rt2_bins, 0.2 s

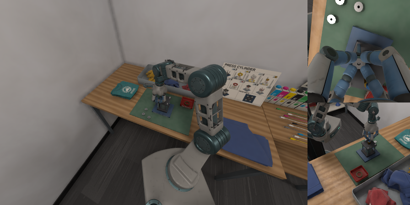R 523 18 147, 0 0 -100, 52 -85 0, 16, tips 0 -17 156, 18 0 157, 0 18 157, -17 0 157. Base. Camera 16 149 734, 64 -12 -76, -18 -98 0

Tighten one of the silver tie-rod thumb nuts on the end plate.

0 128 128 128 128 128 128 253 128 107 141 160 128 152 128 158 152 97 128 152 128 128 128
